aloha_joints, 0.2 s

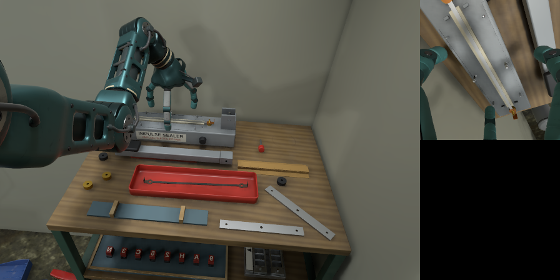R joints 5 45 71 -32 -90 -131, 631 -110 98, 1 -1 -100, -48 88 -1, 129, tips 0 -72 153, 64 37 153, -63 37 153. Torso joints 652. Base. Camera -88 -205 574, 78 -3 -63, 0 -100 4
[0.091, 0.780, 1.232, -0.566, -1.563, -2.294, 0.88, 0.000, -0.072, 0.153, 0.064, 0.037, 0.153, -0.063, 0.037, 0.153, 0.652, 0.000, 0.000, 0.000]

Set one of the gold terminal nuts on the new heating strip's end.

[0.071, 0.741, 1.327, -0.555, -1.601, -2.342, 0.77, 0.000, -0.067, 0.153, 0.054, 0.031, 0.153, -0.053, 0.031, 0.153, 0.652, 0.000, 0.000, 0.000]
